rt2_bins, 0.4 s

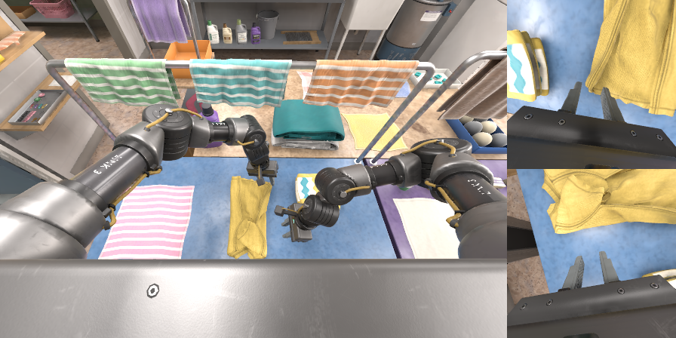R 294 -115 936, 0 30 -95, 100 3 1, 30. L 496 -58 919, -9 -24 -97, 22 94 -26, 36. Base. Head 0 58. Camera 119 0 1626, 53 0 -85, 0 -100 0

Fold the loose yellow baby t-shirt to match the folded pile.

0 104 140 125 129 128 123 186 125 121 110 126 124 107 171 128 128 128 128 128
